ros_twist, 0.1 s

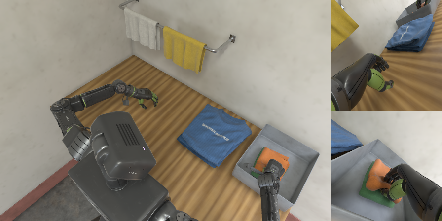R 614 -346 873, 29 1 -96, 96 -1 29, 25, tips 15 27 124, 21 67 126, 4 67 125, -12 66 122, -27 67 109. L 495 341 945, 18 -15 -97, -76 60 -24, 41, tips 14 -19 124, 21 -75 125, 4 -75 125, -13 -76 122, -28 -78 109. Base. Camera -93 -294 1924, 49 43 -76, 66 -75 0

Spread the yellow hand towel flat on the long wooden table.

right_twist: {linear: {x: -0.012, y: 0.001, z: -0.001}, angular: {x: 0.03, y: 0.21, z: -0.04}}
right_gripper: {position: 0.033}
right_thumb: {thumb_x: 0.000, thumb_y: 0.000, thumb_z: 0.000}
right_index: {index_x: 0.000, index_y: 0.000, index_z: 0.000}
right_middle: {middle_x: 0.000, middle_y: 0.000, middle_z: 0.000}
right_ring: {ring_x: 0.000, ring_y: 0.000, ring_z: 0.000}
right_little: {little_x: 0.000, little_y: 0.000, little_z: 0.000}
left_twist: {linear: {x: 0.000, y: 0.000, z: 0.000}, angular: {x: 0.00, y: 0.00, z: 0.00}}
left_gripper: {position: 0.041}
left_thumb: {thumb_x: 0.000, thumb_y: 0.000, thumb_z: 0.000}
left_index: {index_x: 0.000, index_y: 0.000, index_z: 0.000}
left_middle: {middle_x: 0.000, middle_y: 0.000, middle_z: 0.000}
left_ring: {ring_x: 0.000, ring_y: 0.000, ring_z: 0.000}
left_little: {little_x: 0.000, little_y: 0.000, little_z: 0.000}
cmd_vel: {linear: {x: 0.000, y: 0.000}, angular: {z: 0.00}}
